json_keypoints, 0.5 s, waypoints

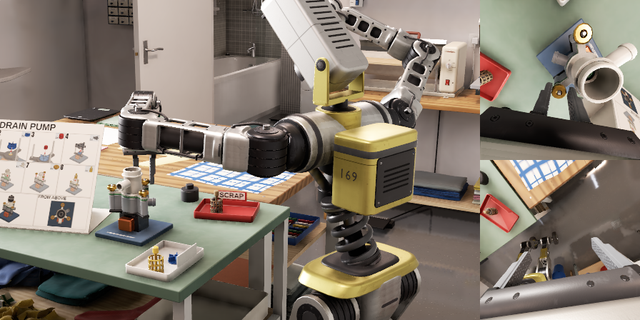R 370 -350 360, 0 0 -100, 0 -100 0, 110. L 541 188 134, -2 5 -100, 49 87 3, 29. Base. Camera -962 1222 704, 71 -65 -27, -68 -74 0
{"right": {"points": [370.1, -349.9, 479.6, 370.1, -284.8, 359.6, 370.0, -414.8, 359.5]}, "left": {"points": [543.5, 182.4, 253.6, 553.3, 209.4, 134.5, 529.2, 167.0, 132.9]}, "base": [0.0, 0.0, 0.000]}

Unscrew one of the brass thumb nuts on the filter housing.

{"right": {"points": [369.9, -349.9, 479.6, 370.0, -284.8, 359.6, 369.8, -414.8, 359.6]}, "left": {"points": [542.5, 182.8, 253.5, 542.7, 197.6, 134.0, 538.6, 178.0, 133.2]}}
